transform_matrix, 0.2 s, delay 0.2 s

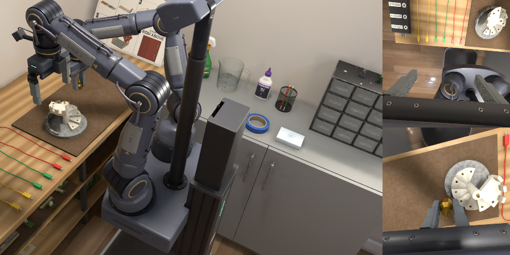R 440 -72 1026, 0 -1 -100, 13 99 -1, 24. L 303 219 1245, 0 0 -100, 0 -100 0, 110. Base. Camera -359 936 1983, 24 -71 -66, -89 -43 14
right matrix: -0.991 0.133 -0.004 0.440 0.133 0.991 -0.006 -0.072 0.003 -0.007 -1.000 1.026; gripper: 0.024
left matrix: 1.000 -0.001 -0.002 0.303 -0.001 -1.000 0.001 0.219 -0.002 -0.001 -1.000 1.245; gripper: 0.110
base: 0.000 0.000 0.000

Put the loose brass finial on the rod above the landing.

right matrix: -0.950 -0.312 -0.001 0.450 -0.312 0.950 0.004 -0.005 -0.001 0.004 -1.000 1.018; gripper: 0.000
left matrix: 1.000 -0.001 0.000 0.303 -0.001 -1.000 0.000 0.219 0.000 0.000 -1.000 1.246
